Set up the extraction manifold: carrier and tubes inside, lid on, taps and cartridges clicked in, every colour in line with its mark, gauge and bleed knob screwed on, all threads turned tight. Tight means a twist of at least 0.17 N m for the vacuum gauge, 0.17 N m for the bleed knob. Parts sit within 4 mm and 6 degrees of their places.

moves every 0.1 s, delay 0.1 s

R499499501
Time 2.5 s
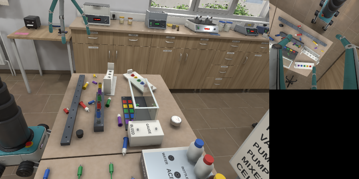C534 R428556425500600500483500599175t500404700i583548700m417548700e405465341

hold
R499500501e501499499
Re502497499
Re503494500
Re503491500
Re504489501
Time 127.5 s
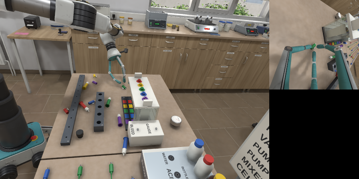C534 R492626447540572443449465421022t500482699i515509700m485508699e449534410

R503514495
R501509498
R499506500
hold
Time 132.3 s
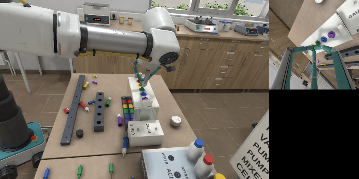C534 R516587391501586551411524460009t500488699i506503699m489507699e433519317

hold
hold
R498499500
R498500499500500499500
R497502499500500498500
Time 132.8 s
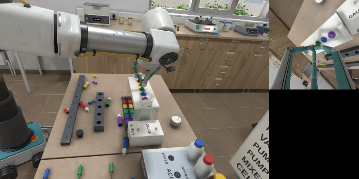C534 R516587391501586551411524460009t500488699i506503699m489507699e433519317

R497503499
R498504500
R499505500
R499505500
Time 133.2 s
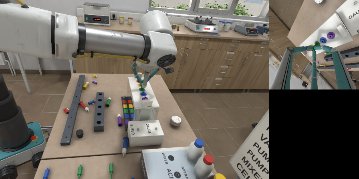C534 R516589391502586551412526460009t500488699i506503699m489507699e432519316

R498503500
hold
hold
hold
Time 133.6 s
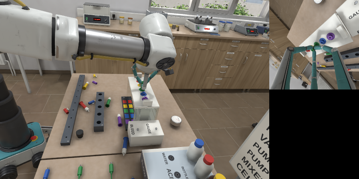C534 R516590391502586551412526460009t500488699i506503699m489507699e432520316

hold
Rt500503499m503497499
Rt500501500m501499500
Rt500499500i501500500m499500500
Rt500498500i502501500m499501500
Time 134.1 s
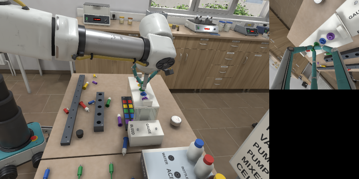C534 R516590391502586551412526460010t500487699i506503699m488507699e432520316

Rt500498500m498501500
Rt500498500i503502500m498501500
Rt500496500i506504500m496502500
Ri507505500m498501500
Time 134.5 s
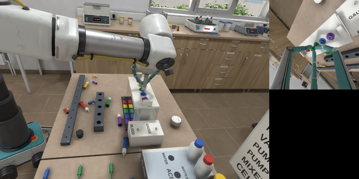C534 R516590391502586551412526460017t500484699i510505699m485509699e432520316

hold
hold
R498496499
R498488494
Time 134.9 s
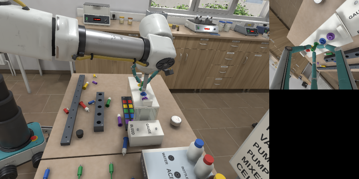C534 R516590391502586551412526460023t500482699i515509699m484509699e432520316

R497480491500497499500m501499500
R491477495499486495500t500505499i495497499m506496498
R482480506499473492500t500500501i501500500m501500500
R467487526499464490500t500504499i495497499m505497499
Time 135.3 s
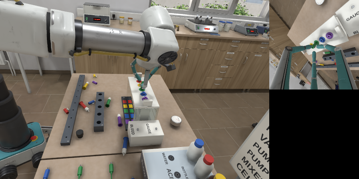C534 R513584389499586550419529449017t500485699i513507699m488507698e432518315

R453493544500461490500t500498500i502501501m497502501
R443496555501462490500t500499500
R438498558502464491500e505501506
R437498559504466492500e508500509
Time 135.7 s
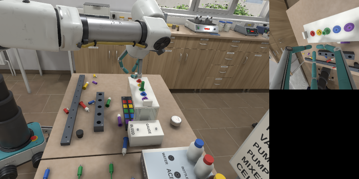C534 R496583405488587548452537420021t500483699i515508699m485509699e433519316

R437498560504467493500
R437499560505468493500
R438502559506467493500
R439511557507464493500
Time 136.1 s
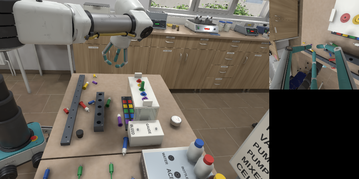C534 R476583425478586545488544411022t500483699i515508699m485509699e437520321

R444523554509461492500
R455543544511459492500
R468560532513458492500
R480567519513462493500
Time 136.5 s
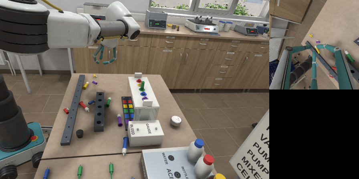C534 R460592440467585542527551418022t500483699i515508699m485509699e442524329

R488564511512468494500
R493552506509476495500e504523519
R496538503507483497500e503516515
R497522501504489498500
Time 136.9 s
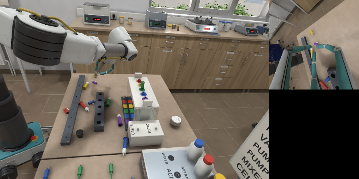C534 R456614444457582539558558442022t500483699i515508699m485509699e445535339

R498510500
R498503500501498499500
hold
R499499501
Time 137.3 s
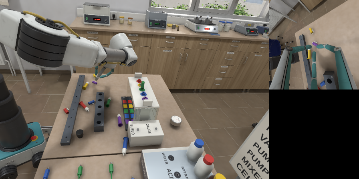C534 R456617444456581538561558446022t500483699i515508699m485509699e445536340

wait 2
R498499501
R496503502501499501500
R494508504501497501500
R492515507502494503500
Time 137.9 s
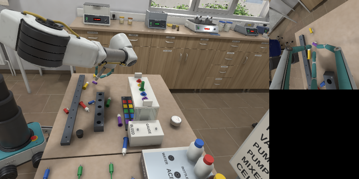C534 R456618444455581538561559447022t500483699i515508699m485509699e445537341

R490521510503492504500
R489524511503492504500
R490524510503492504500
R492520507
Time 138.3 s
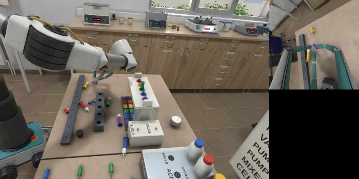C534 R452625447449577537562563454022t500483699i515508699m485509699e446543347

R495515504502497501500
R497510501
R498506500
hold
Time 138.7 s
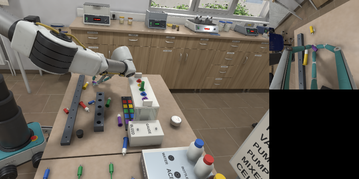C534 R451630448446576536563565458021t500483699i515508699m485508699e446546349

hold
Ri501502501m500502501
Rt500505500i496500501m504500501
hold
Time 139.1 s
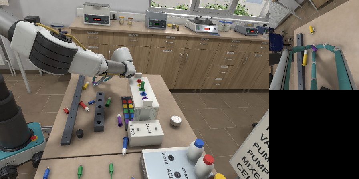C534 R451630448446576537563565458019t500484699i514506699m486506699e446546350

Rt500505500i496499500m504500500
Rt500505500i499501500m501501500
Rt500502499i496499499m504500499
Rt500505497i492497497m508497497
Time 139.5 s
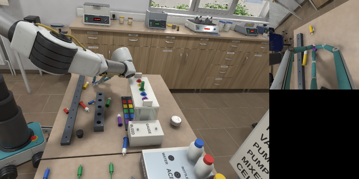C534 R451630448446576537563565458012t500488700i512505699m488505699e446546350

R498499500t500504498
R498496500t500505499i491497498m508497498
R498489500
R499478500i491497497
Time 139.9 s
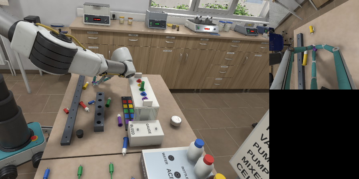C534 R451629448446576536563565458010t500491699i511505700m489505699e446546349

R499473501t500502499
R499475500
R498482500i491498497
R499489500
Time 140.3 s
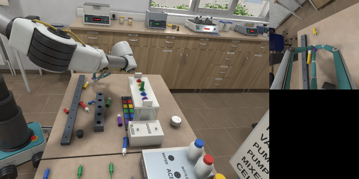C534 R451622448446576536563565458010t500491698i511505700m489505699e446543347

R499493501
Rm508498497
Rt500501500
hold
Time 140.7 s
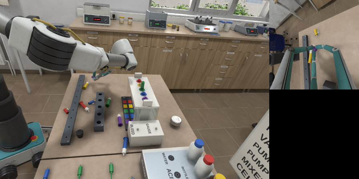C534 R451620448446576537563565458010t500491698i511505700m489505699e446542347

Ri491499497
Rm508498498
R499497499499500500500
R503488495496500497500
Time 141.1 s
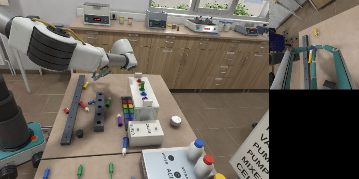C534 R451620448446576536563565458010t500490699i511505700m489505699e446542347

R507475491493501493500
R514457484488502488500i490499497
R519443478483504483500
R523435473480505480500m509499497
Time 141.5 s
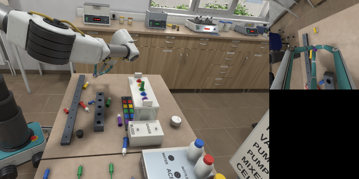C534 R456610443456585528569552450010t500491699i511506700m488505699e448534344

R526434470479505479500e505454494
R530439466479506478500e503460495
R534447461479506477500e502463497
R539459456479506476500e500471496
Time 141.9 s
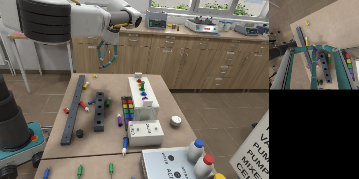C534 R467590431480598508574521436010t500491699i511506700m489506699e449520342

R542470452479506475500
R545482449480506475500
R547491448482506475500
R548497447483506476500
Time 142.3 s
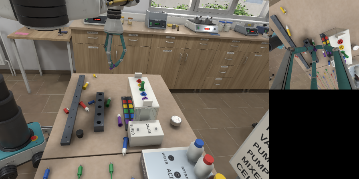C534 R484583412507599486570485430010t500491699i511506700m489506699e447513339

R548499446483506475500i490498496
R547500446483505475500
R547500447484505474500
R547501447485505474500
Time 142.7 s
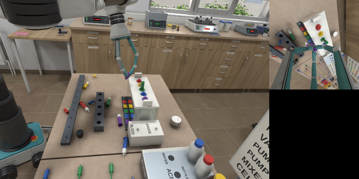C534 R502583393532589467557454432010t500491699i511506699m489506699e445513334

R545503450486504475500
R534508461489503480500
R521512475493501487500
R510513488496500493500
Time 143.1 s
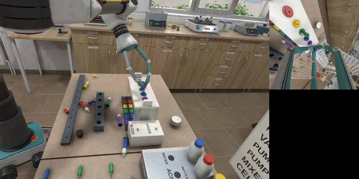C534 R516585378550574454541434437010t500491699i511506699m489506699e443514331

R503510495
hold
R499503500500500499500
hold
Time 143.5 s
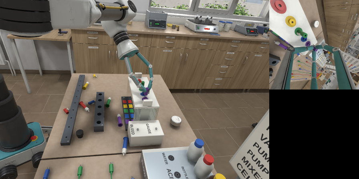C534 R517588376552572453539432438010t500491699i511506699m489506699e443515331

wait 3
R498499500
R499501500501500501500
R499503500502500501500
R499505500m509498497
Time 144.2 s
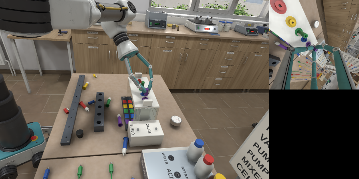C534 R517588376551572453539432438010t500491699i511506699m489506699e443516331

R499506500i490498497
R498505500
R498504501
hold
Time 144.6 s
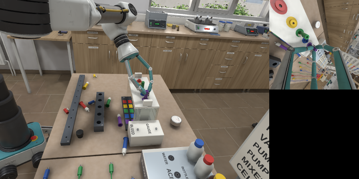C534 R518591376551573454539433437010t500491699i511506699m489506699e443516331

hold
R499500500
hold
hold
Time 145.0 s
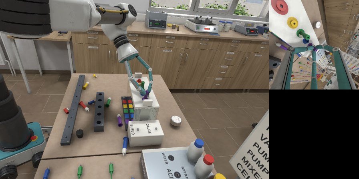C534 R517591377551573454539433437010t500491698i511506699m489506699e443516331

Ri493498498m506499498
Ri498499499m502500499
Rt500499500i501500500m499500500
Rt500498500i501501500m499500500
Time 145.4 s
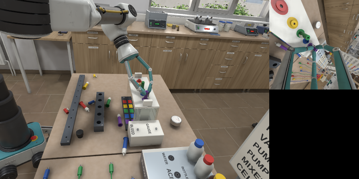C534 R517591377551573454539433437011t500491698i511506699m488507699e443516331

Rt500497500i502501500m498501500
Rt500497500i502502500m498501500
Rt500494500i504502500m496502500
Rt500494501i503502500m498502500
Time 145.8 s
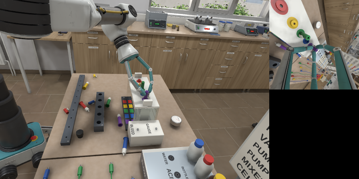C534 R518591376551573454539433437016t500488698i514508700m486508699e443516331

R498498500
Rt500498501
R497496501
R493490505t500499500e501495502
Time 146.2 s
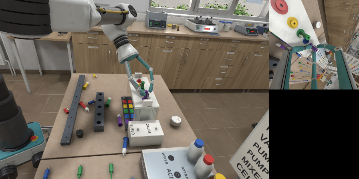C534 R517591376551573454539433437024t500482700i516509700m484509699e443516331

R486483513500501500500t500501500i499500500
R474481529502505498500t500501500i499499500m501499500
R463482544503510496500
R456488557504515494500
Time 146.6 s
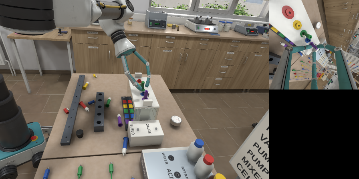C534 R511586384550573453535434434022t500483699i515509700m485509699e446514335

R452493564505518494500e523501560
R450497568505519493500e522495568
R449498568505519492500e519482575
R449498568505520492500e513474582
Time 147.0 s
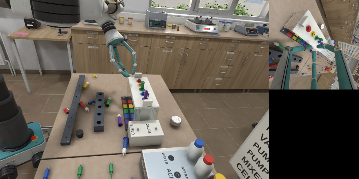C534 R495585406546572448515436425021t500483699i515508700m485508699e454513357

R450498567505520492500e507469586
R451498567505520491500
R450499566505519491500
R450501566504519491500
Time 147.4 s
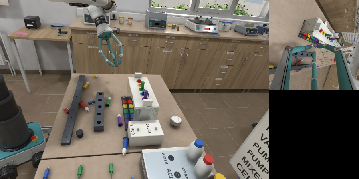C534 R479585428541570442491439421021t500483699i515508700m485508699e455506386

R451503566504519490500
R451510566504520490500
R452518565504520489500
R454529562504520489500e458487589
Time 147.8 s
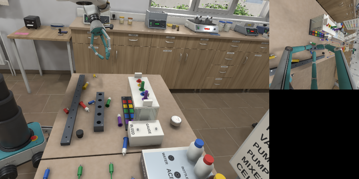C534 R463588450535569436467445423021t500483699i515508700m485508699e449509413

R457540557503519488500
R463546553504519487500
R465553548504519488500
R469553542503517489500
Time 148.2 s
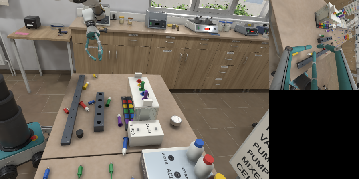C534 R450603468529566430443453432021t500483699i515508700m485508699e434514439

R473548536502514490500
R478537528502510492500
R484527520502507494500
R490516512
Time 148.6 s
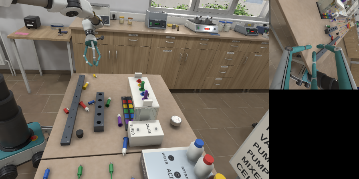C534 R442617479525564427430460441021t500483699i515508700m485508699e421529452

R495508506501502498500
R497502502
hold
hold
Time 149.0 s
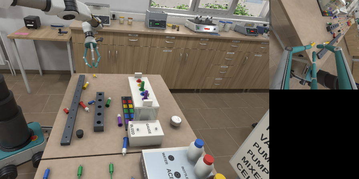C534 R441619480525564427428462442021t500483699i515508700m485508699e418531453

hold
R499499499
R500502496
R501506492
R503511486500501500500
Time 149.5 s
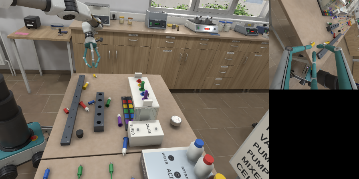C534 R441619480525564427428462442021t500483699i515508700m485508699e418531453

R505515481
R506518479
R506519480
R504517486
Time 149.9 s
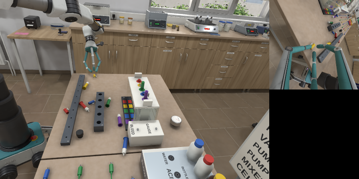C534 R443626473524564427428462442021t500483699i515508700m485508699e423534448

R501513492
R499509497
R499506499
hold
